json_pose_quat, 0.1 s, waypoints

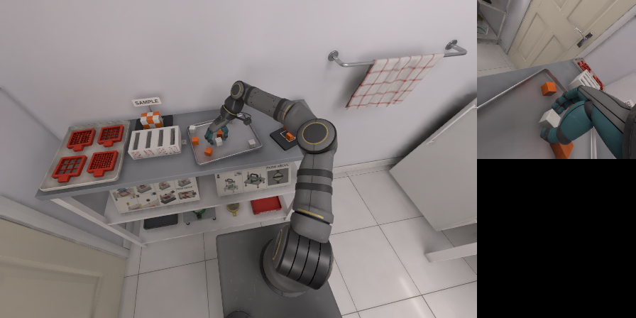R 530 133 25, -1 1 -100, -19 98 1, 38, tips 12 14 104, 18 64 105, 3 65 105. Base. Camera 12 145 595, 58 -11 -81, -18 -98 0
{"arm": {"position": [0.530, 0.133, 0.025], "rotation": [0.003, 0.096, -0.995, -0.003], "gripper": 0.038, "thumb": [0.012, 0.014, 0.104], "index": [0.018, 0.064, 0.105], "middle": [0.003, 0.065, 0.105]}, "base": [0.000, 0.000, 0.000]}

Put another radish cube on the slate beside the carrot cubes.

{"arm": {"position": [0.530, 0.133, 0.026], "gripper": 0.033, "thumb": [0.013, 0.019, 0.104], "index": [0.018, 0.060, 0.105], "middle": [0.003, 0.060, 0.105]}, "base": [0.001, 0.001, 0.000]}
